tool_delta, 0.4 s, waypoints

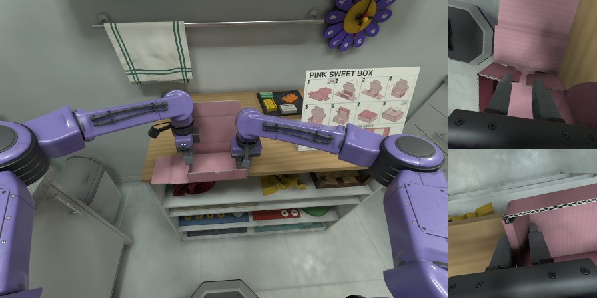R 68 563 413, -2 100 6, -100 -2 -8, 24. L -121 521 412, 1 100 -6, -8 7 99, 34. Base. Camera 1439, 0 76 65, 100 0 0

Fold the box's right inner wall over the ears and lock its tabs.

R497494504502500501485 L503502514501501500502 B500500500
